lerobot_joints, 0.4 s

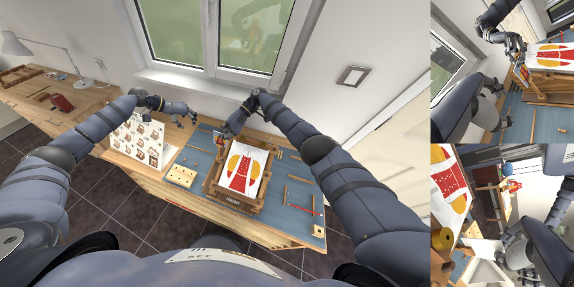R joints 67 8 -63 42 112 -97 -151, 566 18 1058, 8 66 -75, -98 18 5, 5, tips 15 35 123, 23 55 126, 6 54 125, -10 43 56, -22 41 51. L joints 55 48 -54 83 106 -59 -54, 589 186 1087, 9 -25 -96, -32 91 -26, 40, tips 15 -19 125, 24 -74 126, 6 -75 125, -10 -40 66, -21 -39 59. Torso joints 854. Base. Head 6 52. Camera 125 8 1558, 61 6 -79, 11 -99 0
{"right_j1.pos": 66.9, "right_j2.pos": 8.1, "right_j3.pos": -63.0, "right_j4.pos": 42.2, "right_j5.pos": 112.2, "right_j6.pos": -97.2, "right_j7.pos": -151.5, "right_grip.pos": 5, "right_thumb_x.pos": 15.1, "right_thumb_y.pos": 34.7, "right_thumb_z.pos": 123.3, "right_index_x.pos": 23.1, "right_index_y.pos": 55.3, "right_index_z.pos": 125.7, "right_middle_x.pos": 6.5, "right_middle_y.pos": 53.7, "right_middle_z.pos": 124.9, "right_ring_x.pos": -9.8, "right_ring_y.pos": 43.0, "right_ring_z.pos": 56.1, "right_little_x.pos": -21.9, "right_little_y.pos": 41.4, "right_little_z.pos": 50.7, "left_j1.pos": 54.6, "left_j2.pos": 47.7, "left_j3.pos": -53.9, "left_j4.pos": 83.1, "left_j5.pos": 105.8, "left_j6.pos": -58.8, "left_j7.pos": -53.9, "left_grip.pos": 42, "left_thumb_x.pos": 15.0, "left_thumb_y.pos": -19.1, "left_thumb_z.pos": 124.7, "left_index_x.pos": 24.0, "left_index_y.pos": -74.3, "left_index_z.pos": 125.6, "left_middle_x.pos": 6.0, "left_middle_y.pos": -74.7, "left_middle_z.pos": 124.8, "left_ring_x.pos": -9.8, "left_ring_y.pos": -39.9, "left_ring_z.pos": 66.2, "left_little_x.pos": -21.4, "left_little_y.pos": -39.2, "left_little_z.pos": 59.5, "t1.pos": 854.0, "forward.pos": 0.0, "left.pos": 0.0, "turn_left.pos": 0.0, "pan.pos": 6.0, "tilt.pos": 52.1}

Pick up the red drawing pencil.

{"right_j1.pos": 67.0, "right_j2.pos": 14.1, "right_j3.pos": -63.1, "right_j4.pos": 54.2, "right_j5.pos": 114.6, "right_j6.pos": -92.0, "right_j7.pos": -140.2, "right_grip.pos": 31, "right_thumb_x.pos": 15.1, "right_thumb_y.pos": 24.5, "right_thumb_z.pos": 124.3, "right_index_x.pos": 23.1, "right_index_y.pos": 69.6, "right_index_z.pos": 125.7, "right_middle_x.pos": 6.5, "right_middle_y.pos": 69.2, "right_middle_z.pos": 125.4, "right_ring_x.pos": -9.8, "right_ring_y.pos": 40.4, "right_ring_z.pos": 64.3, "right_little_x.pos": -21.7, "right_little_y.pos": 38.9, "right_little_z.pos": 56.8, "left_j1.pos": 54.7, "left_j2.pos": 47.7, "left_j3.pos": -54.0, "left_j4.pos": 83.3, "left_j5.pos": 105.6, "left_j6.pos": -58.7, "left_j7.pos": -53.7, "left_grip.pos": 42, "left_thumb_x.pos": 15.6, "left_thumb_y.pos": -19.4, "left_thumb_z.pos": 124.3, "left_index_x.pos": 24.0, "left_index_y.pos": -74.2, "left_index_z.pos": 125.5, "left_middle_x.pos": 5.9, "left_middle_y.pos": -74.6, "left_middle_z.pos": 124.9, "left_ring_x.pos": -9.8, "left_ring_y.pos": -39.8, "left_ring_z.pos": 65.7, "left_little_x.pos": -21.2, "left_little_y.pos": -39.0, "left_little_z.pos": 58.9, "t1.pos": 854.2, "forward.pos": 0.0, "left.pos": -0.1, "turn_left.pos": 0.0, "pan.pos": 6.0, "tilt.pos": 52.1}
